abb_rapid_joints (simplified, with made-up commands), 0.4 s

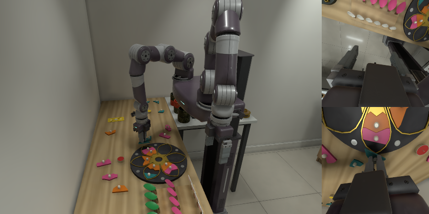R joints -27 67 4 114 3 -5 -103, 344 -46 867, 0 -1 -100, 81 59 -1, 12. L joints 70 -10 43 122 0 25 -70, 142 408 1097, 0 0 -100, 0 -100 0, 94. Torso joints 859. Base. Camera 484 931 1574, -22 -87 -45, -97 25 0
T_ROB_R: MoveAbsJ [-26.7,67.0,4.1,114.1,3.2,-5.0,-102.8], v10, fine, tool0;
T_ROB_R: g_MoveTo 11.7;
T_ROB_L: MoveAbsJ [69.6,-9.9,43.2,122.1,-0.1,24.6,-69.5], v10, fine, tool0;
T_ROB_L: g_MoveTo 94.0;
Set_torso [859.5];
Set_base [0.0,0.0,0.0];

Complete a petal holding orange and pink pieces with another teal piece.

T_ROB_R: MoveAbsJ [-30.8,67.0,4.6,113.2,-0.7,-4.7,-111.0], v80, fine, tool0;
T_ROB_R: g_MoveTo 7.6;
T_ROB_L: MoveAbsJ [69.7,-10.0,43.2,122.2,-0.1,24.6,-69.6], v10, fine, tool0;
Set_base [-0.2,0.0,0.0];
